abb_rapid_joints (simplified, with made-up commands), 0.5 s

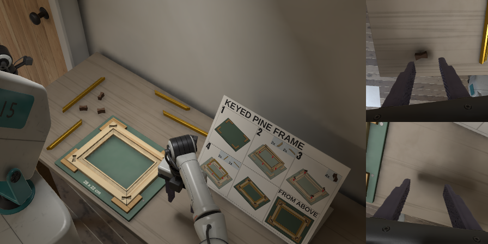R joints 101 37 -93 102 -80 92 -134, 450 -150 939, 0 0 -100, 32 -95 0, 64. L joints 121 105 -106 115 -89 108 28, 280 501 923, -3 -2 -100, 28 -96 1, 46. Torso joints 310. Base. Camera 0 -657 2071, 44 49 -75, 74 -68 -1
T_ROB_R: MoveAbsJ [101.0,37.1,-92.5,101.8,-80.4,92.3,-133.9], v10, fine, tool0;
T_ROB_R: g_MoveTo 64.4;
T_ROB_L: MoveAbsJ [121.4,104.6,-106.3,115.4,-89.2,107.6,28.3], v10, fine, tool0;
T_ROB_L: g_MoveTo 45.6;
Set_torso [309.7];
Set_base [0.0,0.0,0.0];

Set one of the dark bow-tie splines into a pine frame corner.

T_ROB_R: MoveAbsJ [101.0,37.0,-92.5,101.7,-80.4,92.3,-133.8], v10, fine, tool0;
T_ROB_L: MoveAbsJ [117.7,106.5,-105.1,115.3,-91.9,103.9,28.7], v40, fine, tool0;
Set_base [0.3,-0.1,0.0];
